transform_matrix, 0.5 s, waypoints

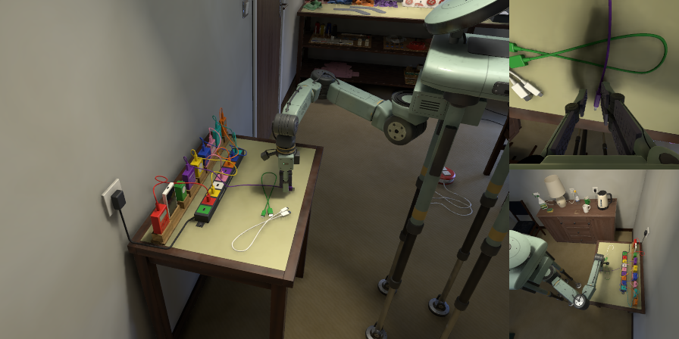R 562 256 29, -4 -1 -100, 37 -93 -1, 23. Base. Camera 200 1275 872, 35 -73 -58, -90 -43 0
matrix: 0.927 0.373 -0.042 0.562 0.373 -0.928 -0.009 0.256 -0.043 -0.007 -0.999 0.029; gripper: 0.023
base: 0.000 0.000 0.000

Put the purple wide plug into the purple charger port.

matrix: 0.946 0.323 -0.043 0.561 0.323 -0.946 -0.006 0.249 -0.042 -0.008 -0.999 0.029; gripper: 0.026
